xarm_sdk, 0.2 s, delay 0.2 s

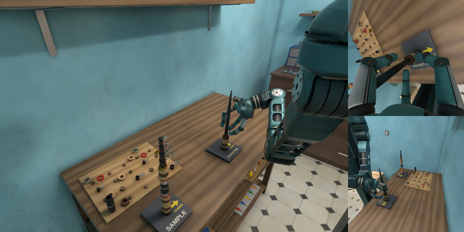R 368 -304 127, 42 36 -83, -80 -28 -53, 45, tips 0 -30 153, 27 15 152, -27 15 152. Base. Camera 110 446 625, 53 -69 -49, -80 -60 -3
arm.set_servo_cartesian([368.1, -303.6, 126.8, -147.6, 10.1, -64.7])
arm.set_gripper_position(258)
arm.move_thumb(0.0, -30.3, 152.6)
arm.move_index(26.7, 15.4, 152.5)
arm.move_middle(-26.8, 15.5, 152.4)
base.move(0.0, 0.0, 0.0)

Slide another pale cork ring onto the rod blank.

arm.set_servo_cartesian([356.9, -349.0, 174.5, -148.1, 6.0, -67.6])
arm.set_gripper_position(259)
arm.move_thumb(0.0, -30.3, 152.8)
arm.move_index(26.1, 15.6, 152.8)
arm.move_middle(-27.5, 15.4, 152.3)
base.move(-0.2, 0.0, 0.0)
